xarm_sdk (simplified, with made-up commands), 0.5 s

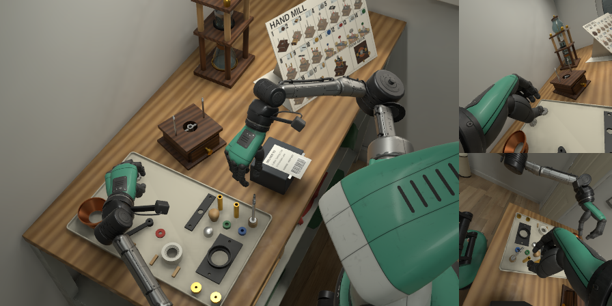R 391 -228 1018, -13 6 -99, 50 86 -1, 10, tips 15 28 124, 15 63 125, 6 44 74, -10 40 65, -21 39 59. L 650 -156 1020, 1 -55 -83, -41 76 -51, 16, tips 15 -32 124, 21 -62 125, 4 -62 125, -13 -63 122, -28 -65 109. Base. Camera 256 473 2004, 16 -61 -78, -97 -25 -1
right.set_servo_cartesian([391.4, -227.9, 1018.2, -179.3, -8.3, 149.7])
right.set_gripper_position(92)
right.move_thumb(15.2, 28.0, 123.8)
right.move_index(15.3, 62.9, 124.8)
right.move_middle(6.2, 43.8, 73.6)
right.move_ring(-10.0, 40.4, 65.5)
right.move_little(-21.5, 39.1, 59.4)
left.set_servo_cartesian([650.3, -155.9, 1020.3, -148.7, -12.7, -159.4])
left.set_gripper_position(138)
left.move_thumb(15.3, -31.6, 124.3)
left.move_index(21.0, -62.3, 125.0)
left.move_middle(3.8, -62.1, 125.3)
left.move_ring(-12.6, -62.6, 121.6)
left.move_little(-27.8, -65.0, 109.2)
base.move(0.0, 0.0, 0.0)

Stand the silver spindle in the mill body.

right.set_servo_cartesian([376.1, -199.9, 1028.0, -179.7, -13.6, 148.1])
right.set_gripper_position(112)
right.move_thumb(15.2, 27.0, 124.8)
right.move_index(15.3, 65.9, 125.8)
right.move_middle(6.2, 43.9, 74.6)
right.move_ring(-10.0, 40.4, 66.5)
right.move_little(-21.4, 39.1, 60.0)
left.set_servo_cartesian([650.4, -155.8, 1020.3, -148.7, -12.7, -159.4])
left.set_gripper_position(139)
left.move_thumb(15.4, -31.4, 124.3)
left.move_index(21.0, -62.4, 124.8)
left.move_middle(3.9, -62.6, 125.0)
left.move_ring(-12.6, -63.1, 121.7)
left.move_little(-27.8, -64.2, 109.2)
base.move(-0.1, -0.1, 0.0)
